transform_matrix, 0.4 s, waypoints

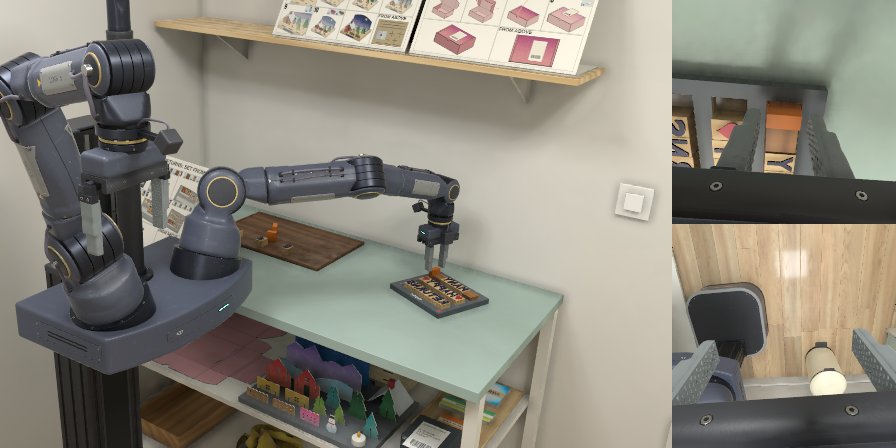R 388 -401 501, 0 0 -100, 0 -100 0, 110. L 402 713 50, 0 0 -100, 44 90 0, 38. Base. Camera 1102 -1085 892, -46 81 -36, 86 51 5
right matrix: 1.000 0.000 -0.002 0.388 0.000 -1.000 0.000 -0.401 -0.002 0.000 -1.000 0.501; gripper: 0.110
left matrix: -0.899 0.438 -0.002 0.402 0.438 0.899 0.002 0.713 0.002 0.001 -1.000 0.050; gripper: 0.038
base: 0.000 0.000 0.000

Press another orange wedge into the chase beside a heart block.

right matrix: 1.000 0.000 -0.001 0.388 0.000 -1.000 0.001 -0.401 -0.001 -0.001 -1.000 0.501
left matrix: -0.896 0.445 -0.001 0.382 0.445 0.896 -0.004 0.710 -0.001 -0.004 -1.000 0.077
